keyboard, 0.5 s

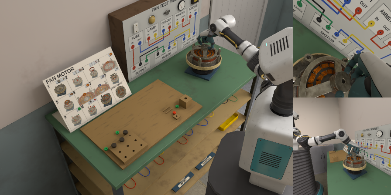R 298 939 1454, 1 100 3, -67 -2 74, 22, tips 17 21 106, 17 72 107, 7 45 63, -11 43 56, -22 42 51. Base. Camera 1098, -3 67 74, 100 4 0

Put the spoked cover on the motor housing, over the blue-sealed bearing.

> a1 r7 w1 x15
